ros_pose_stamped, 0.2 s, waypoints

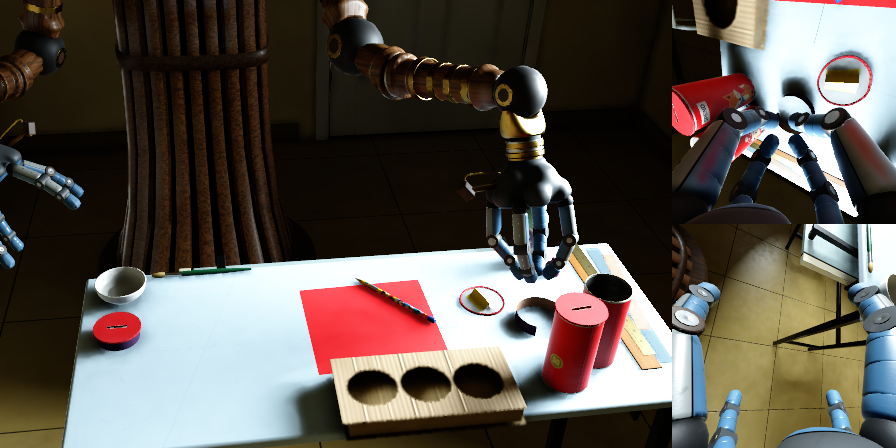R 515 -295 7, 25 63 -74, 88 -47 -10, 195, tips 0 -110 179, 109 0 179, 0 109 179, -109 0 179. L 877 532 99, 42 8 -90, -49 -82 -30, 24, tips 0 22 179, 22 0 179, 0 -22 179, -22 0 179. Camera 1900 33 904, -82 14 -56, 15 99 3
right_pose: {position: {x: 0.5155, y: -0.2953, z: 0.0066}, orientation: {x: -0.810, y: -0.463, z: -0.282, w: 0.225}}
right_gripper: {position: 0.1954}
right_thumb: {thumb_x: 0.0000, thumb_y: -0.1096, thumb_z: 0.1789}
right_index: {index_x: 0.1094, index_y: 0.0000, index_z: 0.1790}
right_middle: {middle_x: 0.0000, middle_y: 0.1094, middle_z: 0.1790}
right_ring: {ring_x: -0.1094, ring_y: 0.0000, ring_z: 0.1790}
left_pose: {position: {x: 0.8772, y: 0.5319, z: 0.0986}, orientation: {x: -0.932, y: 0.286, z: -0.196, w: 0.102}}
left_gripper: {position: 0.0244}
left_thumb: {thumb_x: 0.0000, thumb_y: 0.0216, thumb_z: 0.1792}
left_index: {index_x: 0.0222, index_y: 0.0001, index_z: 0.1787}
left_middle: {middle_x: 0.0002, middle_y: -0.0224, middle_z: 0.1788}
left_ring: {ring_x: -0.0222, ring_y: -0.0002, ring_z: 0.1789}

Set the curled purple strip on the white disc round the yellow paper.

right_pose: {position: {x: 0.5153, y: -0.2952, z: 0.0068}, orientation: {x: -0.810, y: -0.463, z: -0.283, w: 0.225}}
left_pose: {position: {x: 0.8970, y: 0.5180, z: 0.0796}, orientation: {x: -0.931, y: 0.286, z: -0.201, w: 0.105}}
left_gripper: {position: 0.0240}
left_thumb: {thumb_x: 0.0000, thumb_y: 0.0214, thumb_z: 0.1791}
left_index: {index_x: 0.0221, index_y: 0.0002, index_z: 0.1787}
left_middle: {middle_x: 0.0001, middle_y: -0.0227, middle_z: 0.1795}
left_ring: {ring_x: -0.0228, ring_y: 0.0003, ring_z: 0.1787}
